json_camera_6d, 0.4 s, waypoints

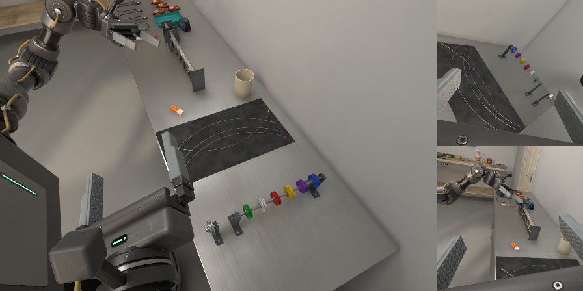R -115 24 292, -29 -73 62, 87 -46 -14, 110. L -231 -320 694, 86 50 -9, -34 45 -83, 110. Base. Camera 686, 1 -57 -82
{"right": {"position": [-0.115, 0.024, 0.292], "rotation": [-0.387, -0.498, -0.776, 0.875, -0.465, -0.137], "gripper": 0.110}, "left": {"position": [-0.231, -0.320, 0.694], "rotation": [0.375, -0.740, -0.558, -0.343, 0.449, -0.825], "gripper": 0.110}, "base": [0.000, 0.000, 0.000]}

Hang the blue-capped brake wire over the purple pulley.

{"right": {"position": [-0.116, 0.024, 0.292], "rotation": [-0.387, -0.498, -0.776, 0.875, -0.465, -0.138], "gripper": 0.110}, "left": {"position": [-0.183, -0.276, 0.708], "rotation": [0.519, -0.686, -0.509, -0.160, 0.508, -0.847], "gripper": 0.073}, "base": [0.000, 0.000, 0.000]}
